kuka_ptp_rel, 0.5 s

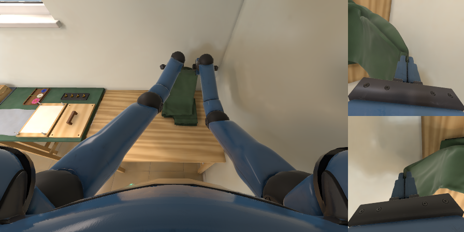R joints -5 47 65 -3 -69 -87, 830 -157 1211, 68 2 -73, -73 -3 -68, 6. L joints -21 63 34 -20 -58 -60, 849 -7 1212, 68 5 -73, 73 5 68, 6. Torso joints 842. Base. Head 0 57. Camera 101 0 1755, 54 0 -84, 0 -100 0

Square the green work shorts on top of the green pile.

R: PTP_REL {A1 0.20, A2 -2.07, A3 0.40, A4 0.40, A5 -1.20, A6 -0.20}
R: GRIP(3.4)
L: PTP_REL {A1 -0.70, A2 -1.34, A3 -0.91, A4 -0.36, A5 -1.11, A6 2.51}
L: GRIP(3.6)
